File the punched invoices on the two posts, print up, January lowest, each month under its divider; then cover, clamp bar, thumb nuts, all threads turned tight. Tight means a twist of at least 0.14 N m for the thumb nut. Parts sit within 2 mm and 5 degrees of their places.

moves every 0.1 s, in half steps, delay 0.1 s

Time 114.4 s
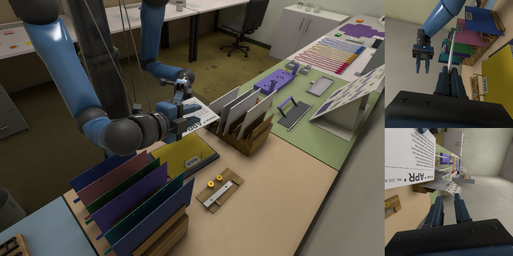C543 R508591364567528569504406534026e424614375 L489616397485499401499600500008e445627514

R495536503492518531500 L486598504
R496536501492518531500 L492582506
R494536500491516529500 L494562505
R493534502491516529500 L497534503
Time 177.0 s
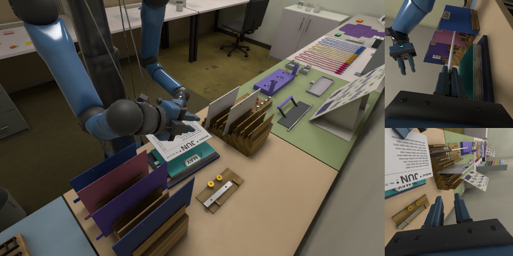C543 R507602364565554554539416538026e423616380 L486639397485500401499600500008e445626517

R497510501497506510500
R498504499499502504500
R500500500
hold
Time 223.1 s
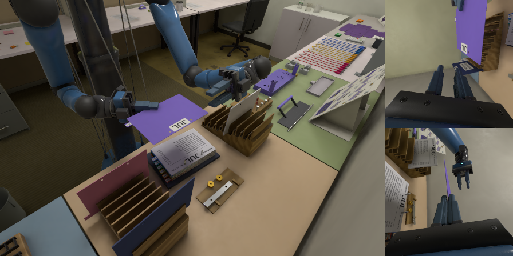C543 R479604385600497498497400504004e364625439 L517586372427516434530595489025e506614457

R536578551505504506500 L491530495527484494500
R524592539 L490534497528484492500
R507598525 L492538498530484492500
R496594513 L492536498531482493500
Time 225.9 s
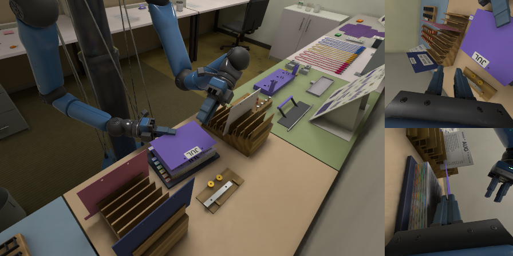C543 R491641392600502492502400500004e360626429 L513605371453561436536579550025e498617456

R500512500503500503500
R500512500506500506500
R500510500510500509500
R500506500510500507500
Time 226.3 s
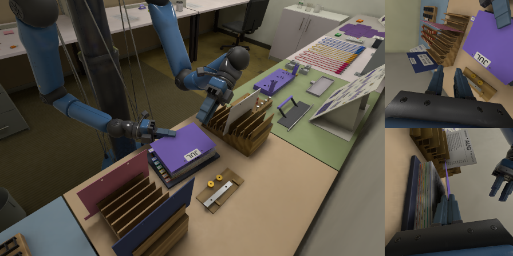C543 R491643392600505492504400498004e361626429 L512605371453561436536579550025e498617456

R500502500508500507500
R501500498505500504513
R501498498503500503500
hold
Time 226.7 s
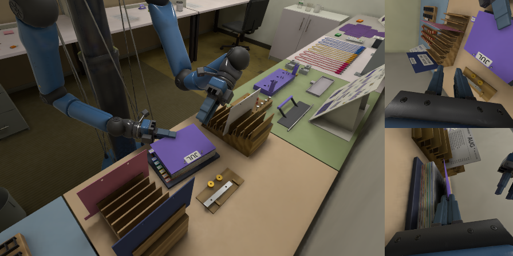C543 R491644392599510493509401491004e361626429 L512605371453561436536579550025e498617456

R500500500500500500500
hold
hold
hold
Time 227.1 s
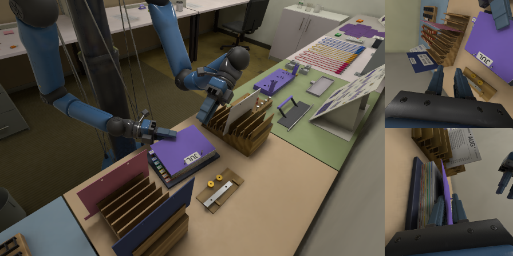C543 R491644391599511493510401491018e361626429 L512605371453561436536579550025e498617456

hold
R482496503 L501498509498498499506
R465494506500498500500 L504496522495496503500
R450494507 L507492550488490505500
R446490506498496499500 L512490577481486507500
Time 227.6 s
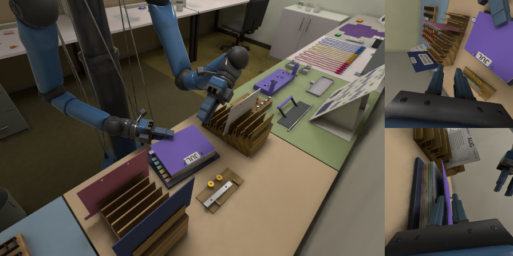C543 R487644392599511493510401491018e358625431 L513604373454560435535580549025e497619458

R465480506496496499500 L513488592478486510500
R492464506492494498503 L516488597478484510500
R511438512483490495500 L517488595478484510500
R523416520475486492500 L517488593476484511500
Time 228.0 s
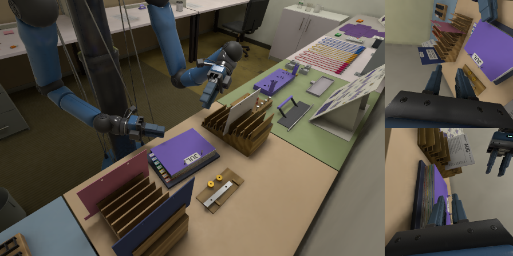C543 R480637394600509497509400496017e355622437 L516602395460544420523590538031e487628478

R534406532472482489500 L517488593476484509500
R541406538472482489500 L515488593478486510500
R544410541471482491500 L515488595478486510500
R546420541469482491500 L518488598478484510500
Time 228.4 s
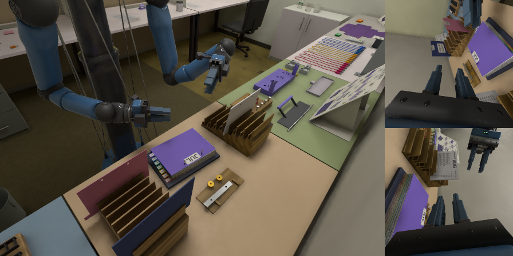C543 R487620400600503507502401515021e358625432 L519599413467528410513596525031e478631487

R548446540469480491500 L520488598478484510500
R554472536469480491500 L518488596476484509500
R561488527469482491500 L517490587478486510500
R567496521469482491500 L513492571483490507500
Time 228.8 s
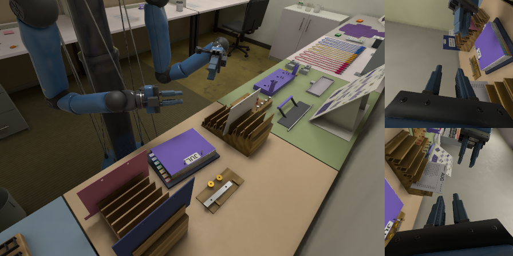C543 R498607408598499522491408538021e369629424 L523596435477509403504600509031e467632492

R568500517469480491500 L510494543490494505500
R565500514469480491500 L505498518
R555500505469482491500
R544500495471482491500 L500500500500500500500
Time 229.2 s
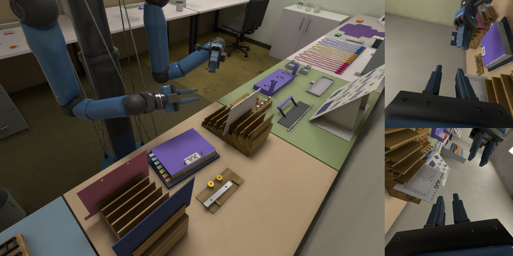C543 R512607413593499536478420556021e386632417 L525595445483500402500600500031e465632492

R534502483471482491500
R528502477469482491500
R527500475469482492500
R527502475469482492500
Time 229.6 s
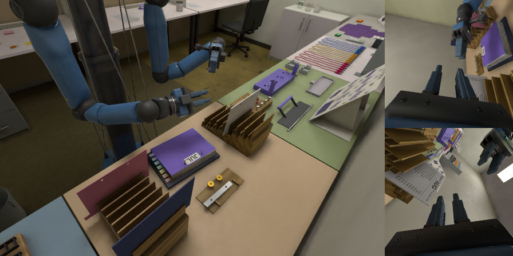C543 R521607410587502549463437568021e400631411 L525595445483500401500600500031e465632492

R527502475469482491500
R527502475469482491500
R527502475469482491500
R525504474469482491500
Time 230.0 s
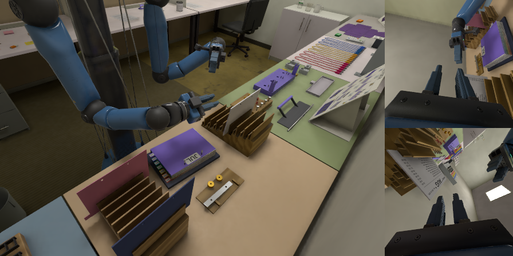C543 R527608404580508559449457575021e412628404 L525595445483500401500600500031e465632492

R525510474469482492500
R527516475469482492500
R524522476469482491500
R522524477471482491500
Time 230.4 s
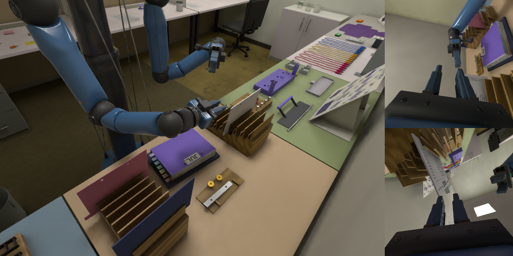C543 R533610399572518567436479574021e424622396 L525595445483500401500600500031e465632492

R515518484480488496500
R509508490488494498500
R503504497494498498500
hold
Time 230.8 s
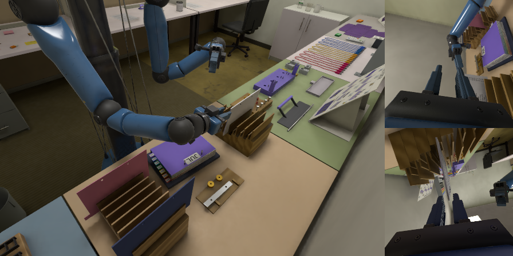C543 R536614395566526571428493569021e430618392 L525595445483500401500600500031e465632492

hold
hold
R508502509
R517506518
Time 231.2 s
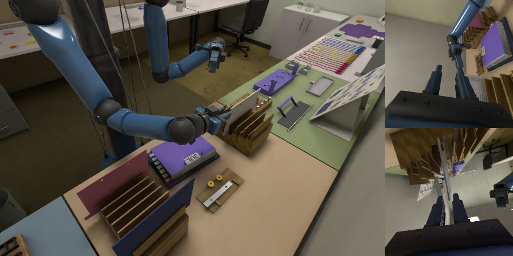C543 R536614395566526571428494569021e430618392 L525595445483500402500600500031e465632492

R533512535
R545516550
R538514541
R522508524
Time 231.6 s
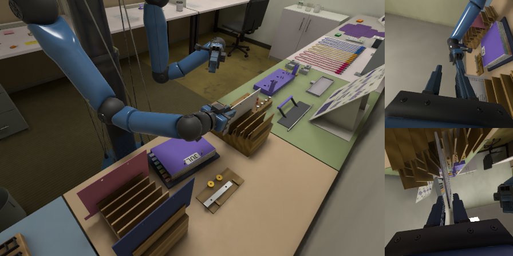C543 R543616402566526571428494569021e434617394 L525595445483500402500600500031e465632492

R510504509
hold
hold
R499498502500500500479
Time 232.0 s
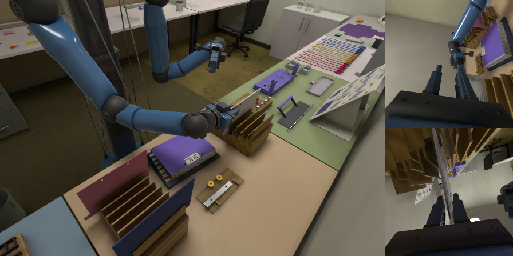C543 R546618405566526571428494569021e435616395 L525595445483500402500600500031e465632492

hold
hold
hold
hold
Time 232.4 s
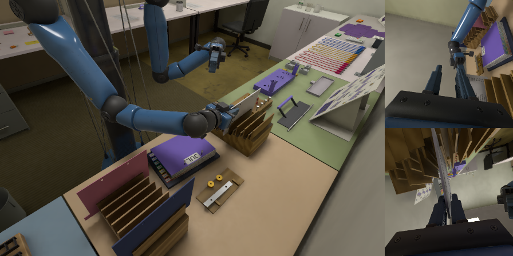C543 R546618406566526571428494569008e435616396 L525595445483500402500600500031e465632492

hold
hold
hold
R499490497
R497474495
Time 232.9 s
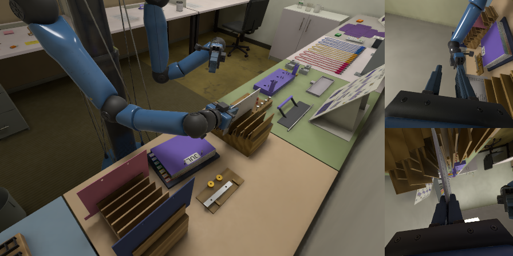C543 R546618406566526571428494569008e435616396 L525595445483500402500600500031e465632492

R495444490
R493418487
R492404485
R491398482
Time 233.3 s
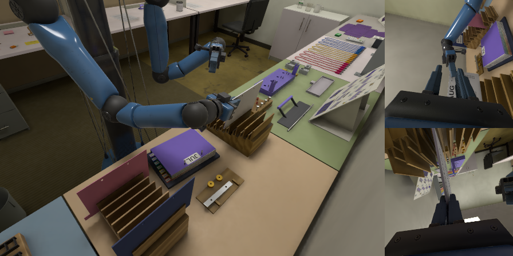C543 R545604403566526570428494569008e437614394 L525595445483500402500600500031e465632492

R491402482502500501500
R488414484505500504500
R481442480512502510500
R472472477520502517500
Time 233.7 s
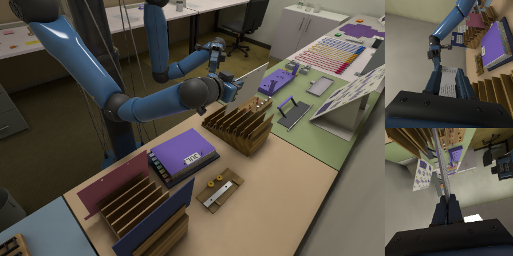C543 R543584399565526571429491569008e442609389 L525595445483500402500600500031e465632492

R467488473525502520500
R463496470529504522500
R461498469528504523500
R461498469528504523500
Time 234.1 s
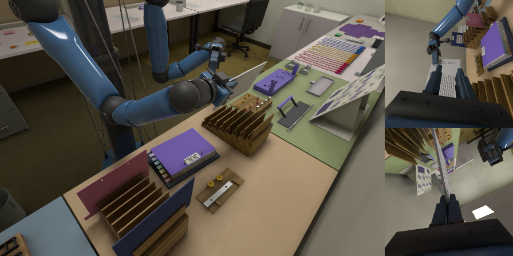C543 R535582393563523574434466567008e440609386 L525595445483500402500600500031e465632492

R461500469528504523500
R461504469528504523500 L499500497498500499500
R461506469528504525500 L496504486492500498500
R461506469528504525500 L491508468485500493500
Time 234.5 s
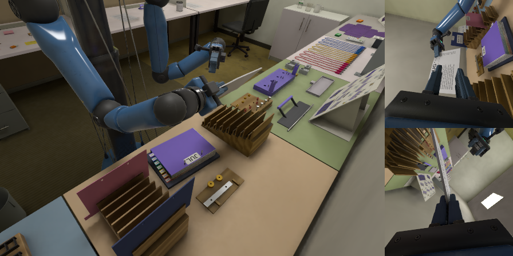C543 R527583386562519576445441559008e435611382 L525595445483499402500600499031e464632492

R461506469526502523500 L483512447478500489500
R461506469528502523500 L478516430471500487500
R465506472528504523500 L475520425467498484500
R472506477528504523500 L476520428469498484500
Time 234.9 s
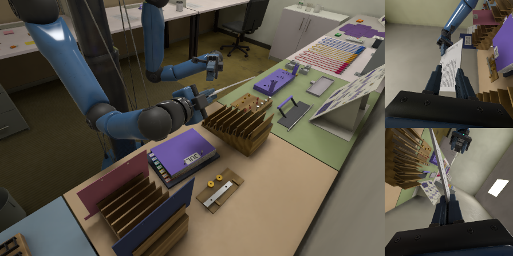C543 R518584379561515578460420546008e430613380 L521598432481482403509598480031e456631492

R483506486526504523500 L481516440474500488500
R493508496524504522500 L488512457480500492500
R500506500518502516500 L494508477489498495500
R502500501512502508500
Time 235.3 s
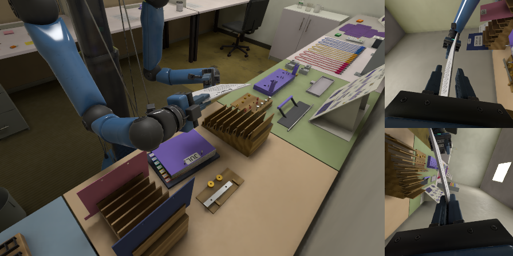C543 R515586376561510579477407529008e427615379 L517602420480467408518591463031e453631496

R500498500 L498498499500500500500
R497498501502500501500
hold
hold
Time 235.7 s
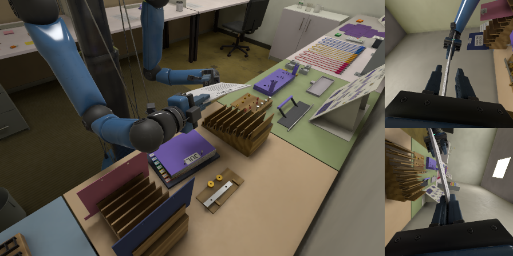C543 R515586376561509579479406527008e427615380 L517602420480467408518591463031e453631496

L499496491
L495490475
L490482453
L484476436
